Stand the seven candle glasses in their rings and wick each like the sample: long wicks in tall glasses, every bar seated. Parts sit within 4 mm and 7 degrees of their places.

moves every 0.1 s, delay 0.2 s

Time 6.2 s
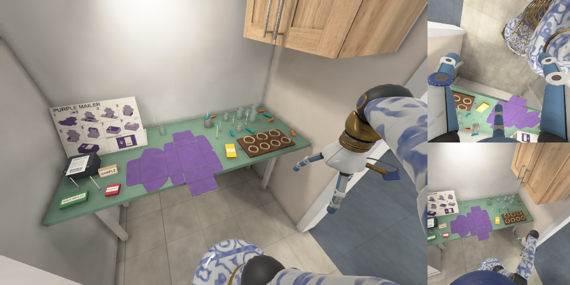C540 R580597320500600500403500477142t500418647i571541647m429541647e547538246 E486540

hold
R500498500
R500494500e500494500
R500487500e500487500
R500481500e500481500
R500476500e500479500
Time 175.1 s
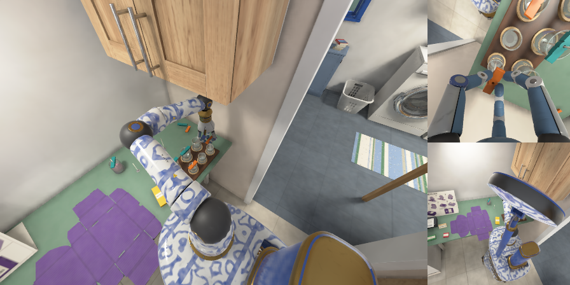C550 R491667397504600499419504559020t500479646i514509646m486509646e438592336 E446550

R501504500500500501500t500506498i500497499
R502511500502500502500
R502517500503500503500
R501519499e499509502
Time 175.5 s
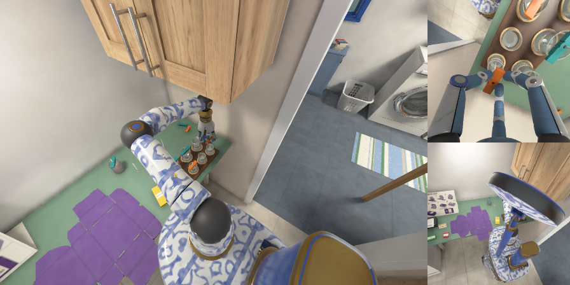C550 R491669397502600499419502559020t500479646i514509646m486509646e438592336 E446550

R500520499e498513502
R499520500
R499518500
R500515500
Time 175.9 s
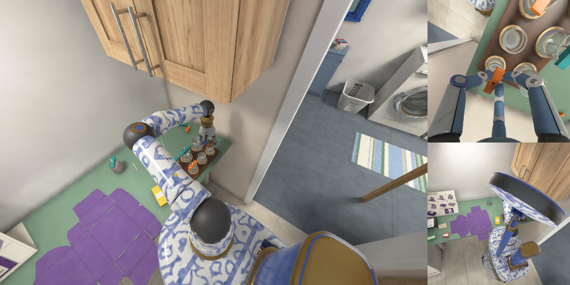C550 R491678397501600501419500559020t500479646i514509646m486509646e438596337 E446550

R500509500
hold
hold
hold
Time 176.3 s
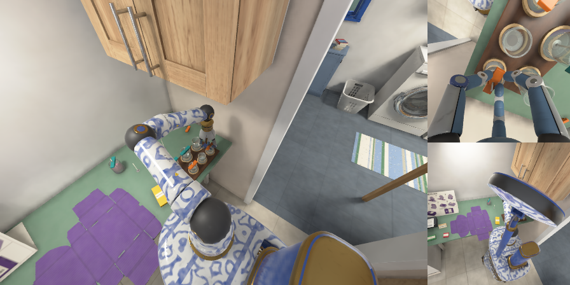C550 R491682397501600501419500559020t500479646i514509646m486509646e438598338 E446550

Rt500503499i500498500m501498499
Rt500499500i499500500m501500500
Ri501501500m499500500
Rt500499500i502501500m498501500
Rt500498500i503501500m497501500
Rt500497500i503501500m497501500
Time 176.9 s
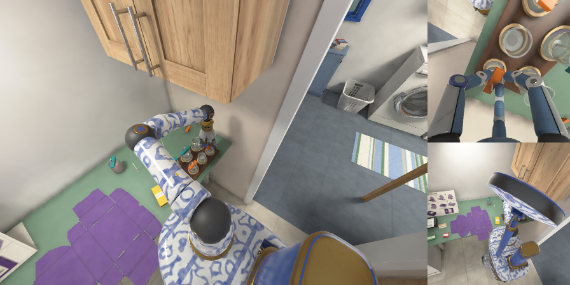C550 R491681397501600501419500559022t500477647i514510646m486510646e438598338 E446550

Rt500495499i507503500m493503500
Rt500497500m493503501
Ri505502501
hold
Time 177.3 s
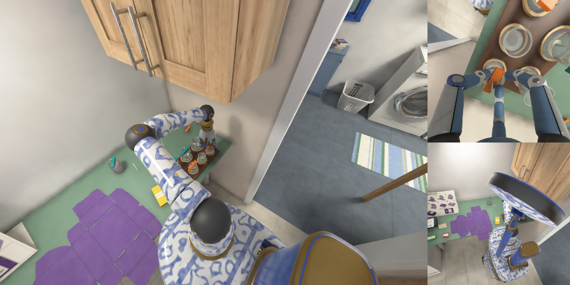C550 R491681397501600501419500559032t500473646i520512646m481512646e438598338 E446550

Rm498501500
Ri501500500
R498495500
R494487501
R482480503500501500500e492493490
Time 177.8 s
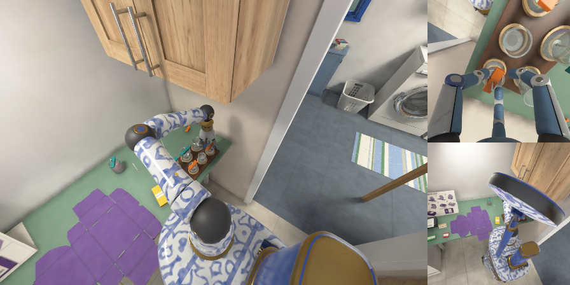C550 R491681397501600501419500559038t500473647i523514647m476514647e438598338 E446550

R464477505500502500500e486493483
R448480507500502500500e483495479
R439485509500503500500e484497479
R435489510500503500500e486501482
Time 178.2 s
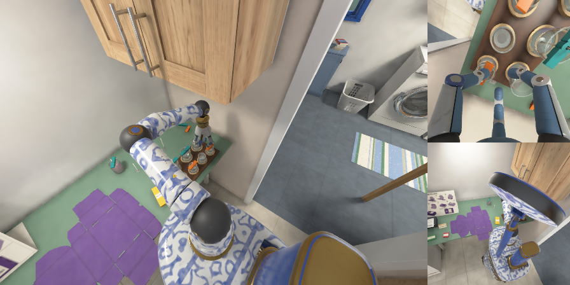C550 R481674399501600501420500561039t500473647i524514647m476514647e433595332 E446550

R433492510500503501500e488504485
R432493509500504501500e491505489
R433494510500504501500e494506493
R436494510500503501500e497507497
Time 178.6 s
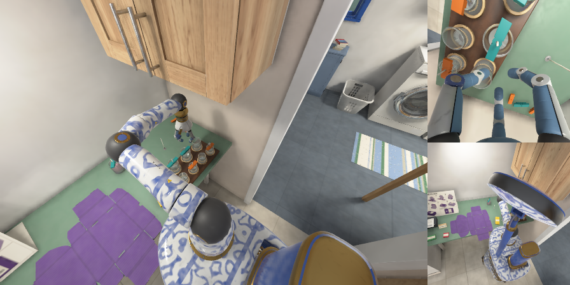C550 R453669403501600501423500564039t500473647i524514647m476514647e428596325 E446550

R440495509500503501500e500507502
R451498507
R466503505500502502500
R480504504
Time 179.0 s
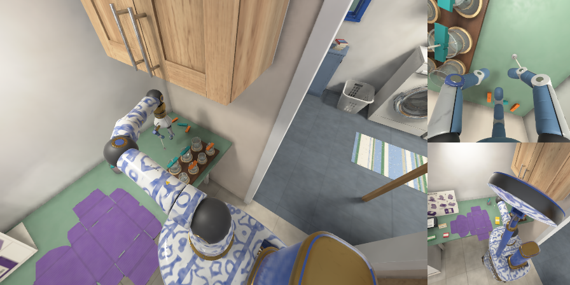C550 R427667407501600501426501568039t500473647i524514647m476514647e427599325 E446550

R492503502
hold
hold
hold
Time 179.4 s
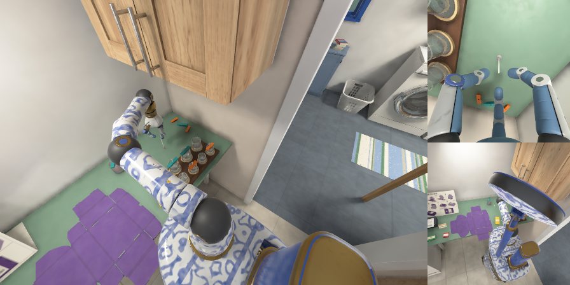C550 R420668408500600500427500569039t500473647i524514647m476514647e428600327 E446550

R501511501t500506500i496498500m504497500
R501522501
R501526500t500506500i496498500m504498500
R501521500t500505500i496497500m504498500e498514500
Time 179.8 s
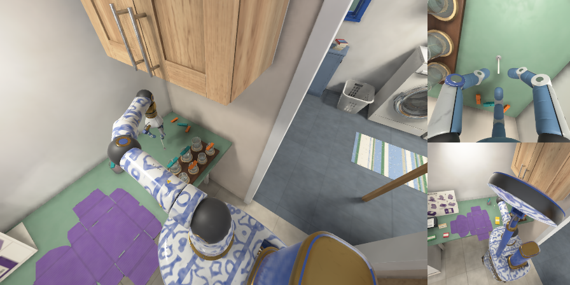C550 R420671408499600501427499569034t500476647i522513647m478513647e428602327 E446550

R500512499i496497500m504498500
Rt500502499i498499499m502499499
Rt500505498i494497498m506497498
Rt500501500i499500500m501499500
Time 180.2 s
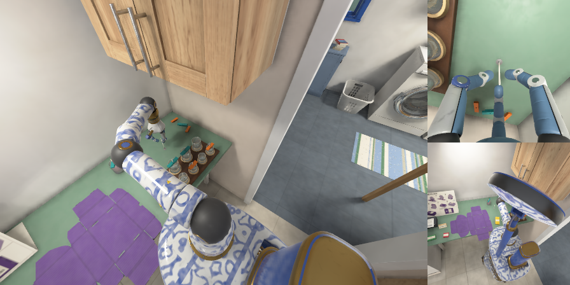C550 R420678408499600501427499569023t500482647i517510647m482510647e427606327 E446550

Rt500502499i497499499m502499499
Rt500502501i498499501m501499501
Rt500503501m502499501
Rt500503501i498498501m502499501
Rt500505500i496498500m504498500
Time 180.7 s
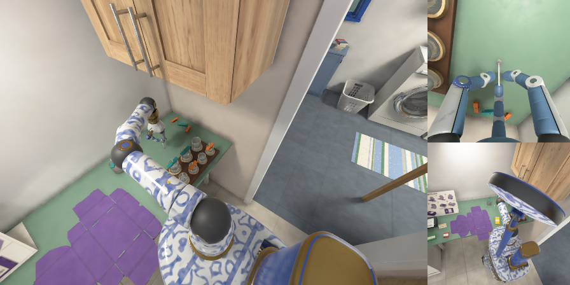C550 R420678408499600501427499569015t500485646i514508646m485508646e427606327 E446550

Rt500505500i496497500m504498500
Rt500505500i496497500m504498500
Rt500505500i496497500m504497500
Rt500504500i495498500m504497500
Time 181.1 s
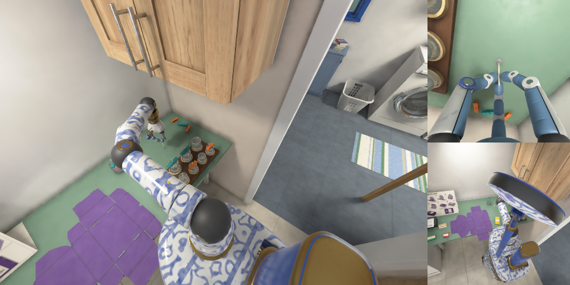C550 R420678408499600501427499569006t500491647i510506647m489506647e427606327 E446550

Ri495498500m505497500
Rt500502499i497499498m503499498
Rt500503498i496498497m504498497
hold
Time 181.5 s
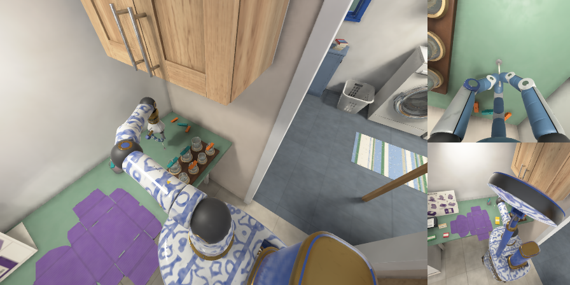C550 R420678408499600501427499569000t500494647i507504648m492504648e427606327 E446550

R501497500
R501494500
R504487500
R509479500
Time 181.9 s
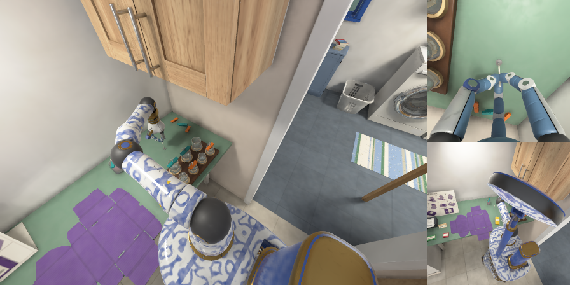C550 R420677408499600501427499569000t500495647i507504647m492505647e427605327 E446550

R522471500
R537466500
R551467499e505479500
R559472499e507483503
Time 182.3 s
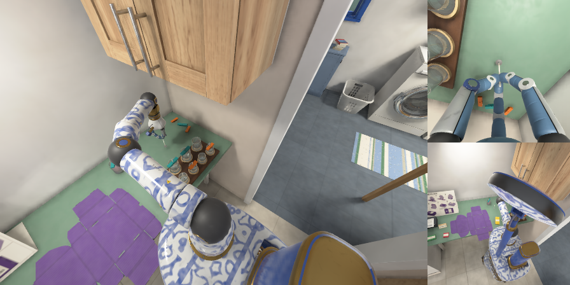C550 R429666408499600501427499569000t500495647i507504647m492505647e428598326 E446550

R564477499e510484507
R565479499e514484512
R562483499e515486512
R554487499e515490513
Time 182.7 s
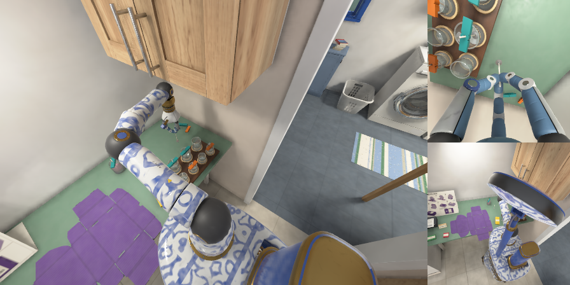C550 R451657407499600501427499569000t500495647i507504647m492505647e432590329 E446550

R539495499
R526502499
R513503500
hold
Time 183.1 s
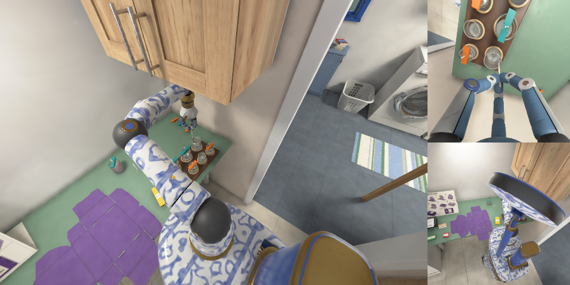C550 R472653407499600501427499569000t500495647i507504647m492505647e437587333 E446550

R500500500500500499500
hold
hold
hold
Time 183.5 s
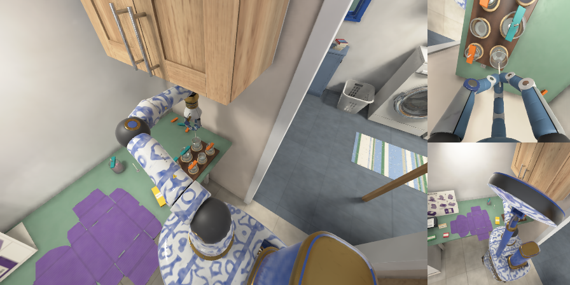C550 R473653407500600501427500569000t500495647i507504647m492505647e437587333 E446550

R500509500499500501500
R501519501498500502500
R501528501e500515507
R501532500
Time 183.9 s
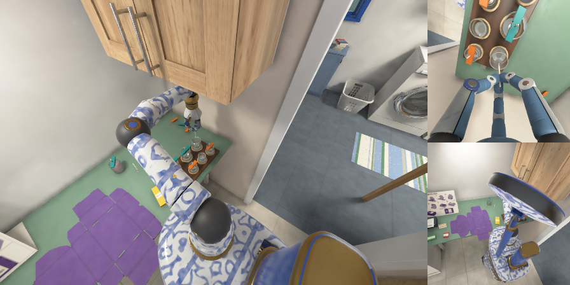C550 R473659407499600499427500569000t500495647i507504647m492505647e438588335 E446550

R500532499
R500528500
R500521500
R500513500
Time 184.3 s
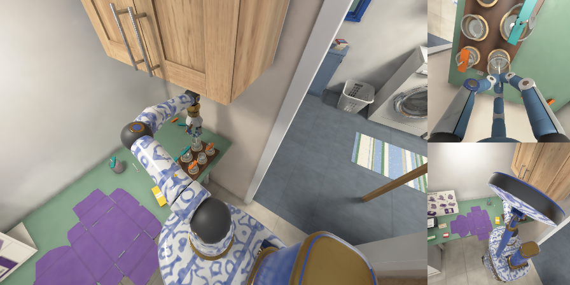C550 R473671407499600499427500569000t500495647i507504647m492505647e437595336 E446550

hold
R500501500
R500500500
hold
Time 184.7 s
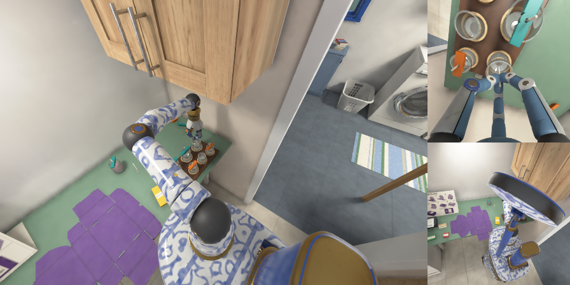C550 R473674407499600499427500569000t500495646i507504647m492505647e437596337 E446550

Rt500501499i497499498m503499498
R500499500t500501500i499500500m501500500
Rt500499500i501500500m499500500e499503500
Rt500499500i501501500m499501500
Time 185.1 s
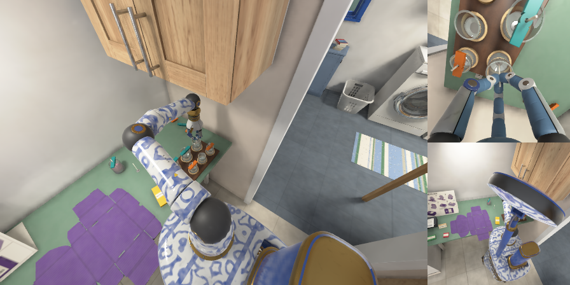C550 R474674407499600499427500569000t500494647i507504647m491505647e437596337 E446550

R499498500t500498500i502501500m498501500
R496493499500503500500t500497500i502501500m498501500
R491489499500507500500t500493500i505503500m495503500
R480492498500516500500t500488500i509505500m491505500
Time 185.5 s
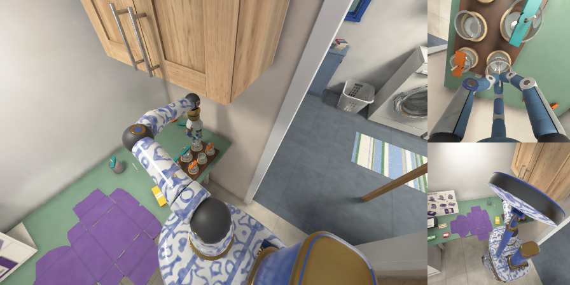C550 R472672407499600499429500571005t500491647i510505647m489506647e437596336 E446550

R467499498500526499500t500484500i512508500m487507500e487506487
R455509497500535499500t500486500i511507500m489506500e482515483
R448516496500540499500t500492500m494504500e481519481
R448520496501541499500
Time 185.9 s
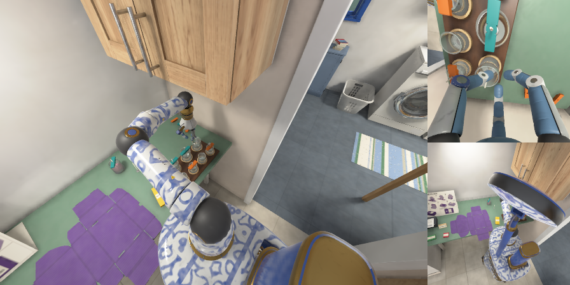C550 R460672406499600499456500590032t500476647i520512647m478512647e432598331 E446550

R452520496501538499500
R464516498501529500500
R476511498500520501500
R488505499500510501500
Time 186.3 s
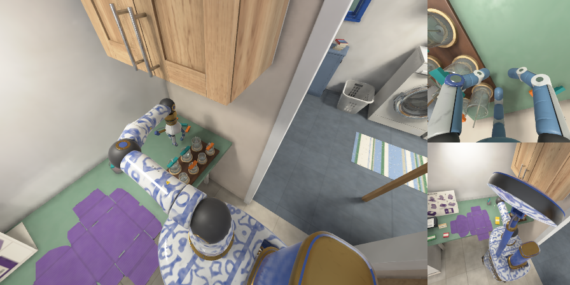C550 R441680405501600501507499600039t500473647i524514647m476514647e426605325 E446550

hold
hold
hold
B502497500
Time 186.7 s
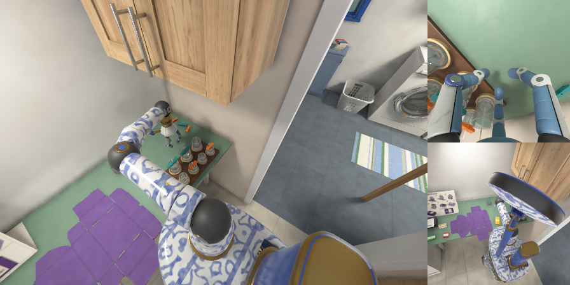C550 R438681405500600501516500599039t500473647i524514647m476514647e426605325 E446550

B506488500
R500500501500501500500 B511475500
B517462500
R501501501500500500500 B522452500
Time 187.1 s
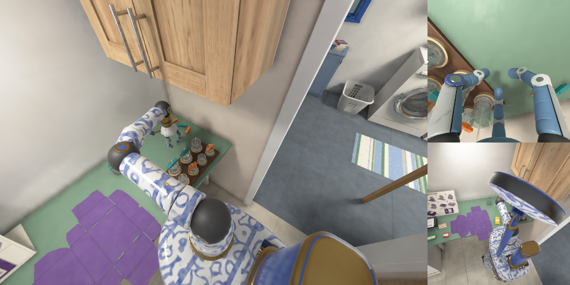C550 R438681405500600501516499599039t500473647i524514647m476514647e426605325 E446550

B525446501
R500500501 B526444501
B525445501
B522450500
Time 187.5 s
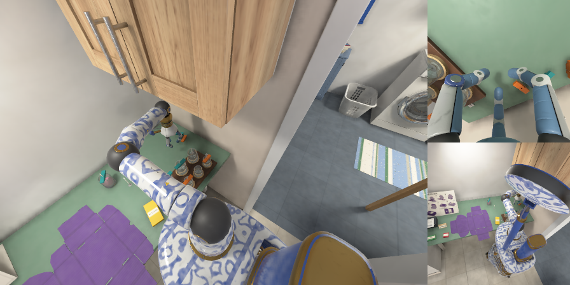C550 R438681405500600501516499599039t500473647i524514647m476514647e425605321 E446550

B518459500
B513472500
B507485500
hold
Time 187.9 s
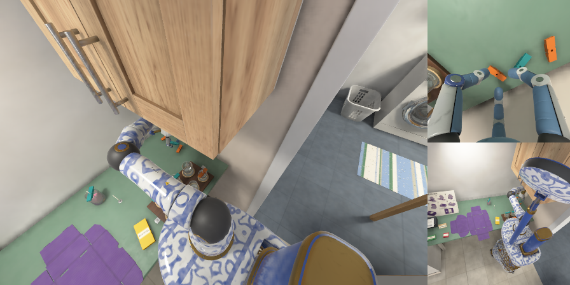C550 R438681404500600501516499599039t500473647i524514647m476514647e426605324 E446550

hold
hold
hold
hold
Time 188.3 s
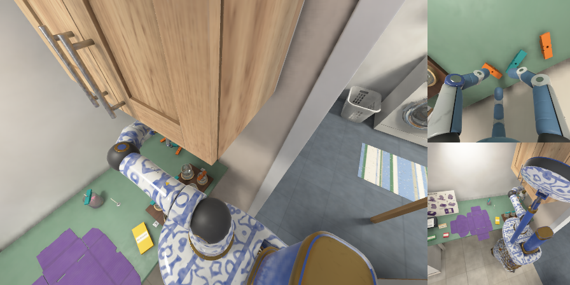C550 R438681405500600501516499599039t500473647i524514647m476514647e426605325 E446550

hold
R498502505
R495505512
R492509519
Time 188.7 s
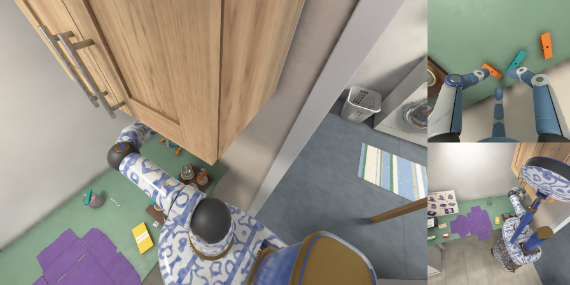C550 R437681405500600501516499599039t500473647i524514647m476514647e426606325 E446550

R490511523
R491510521
R493507515
R496503508
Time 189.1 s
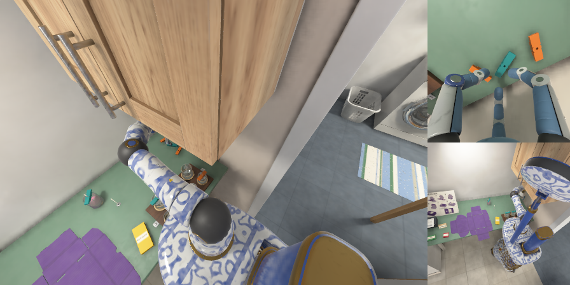C550 R433686414500600500516500599039t500473647i524514647m476514647e432610333 E446550

hold
hold
hold
R500506500
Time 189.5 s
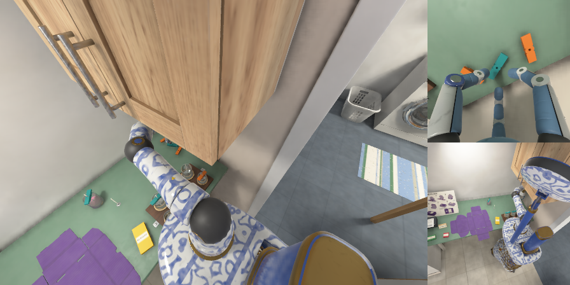C550 R433686416500600501516499599039t500473647i524514647m476514647e433611335 E446550

R500513500
R500520499
R501523499
R500520500e501515500
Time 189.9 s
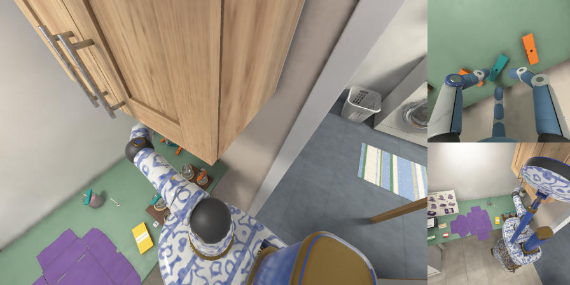C550 R433692416500600501516499599039t500473647i524514647m476514647e433613335 E446550

R500513500
R500507499
hold
hold
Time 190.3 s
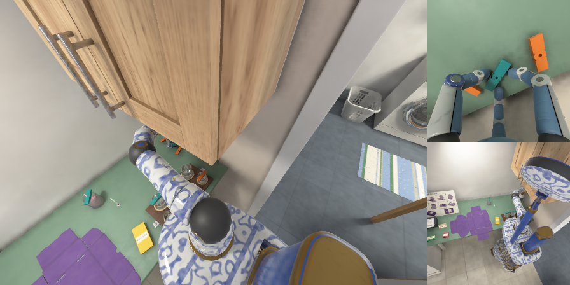C550 R433697416500600501516499599039t500473647i524514647m476514647e434617336 E446550

hold
Rt500505500i495497500m505497500
hold
Rt500505500i495497500m505497500
Rt500505500i495497500m505497500
Rt500505500i495497500m505497500
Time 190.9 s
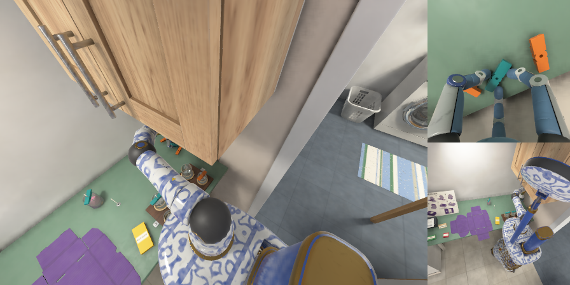C550 R433697416500600501516499599030t500477647i520512647m480512647e434617336 E446550

Rt500500499i495497500m502498500
Rt500500499i494496499m500500499
Ri494496499
Ri498498499m502499499
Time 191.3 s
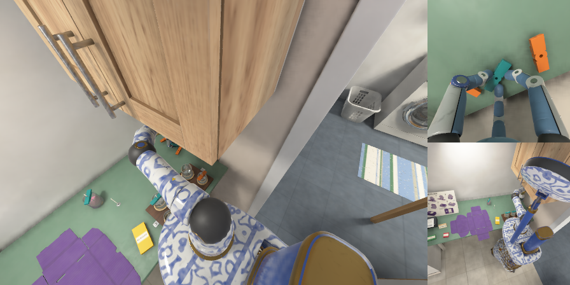C550 R433697416500600501516499599024t500478647i515509648m483510647e434617335 E446550

R500500500t500506498i496496497m506496498
R500499500i495496497m507495498
R500496500500499500500i496496497m505496498
R501491498m502498499
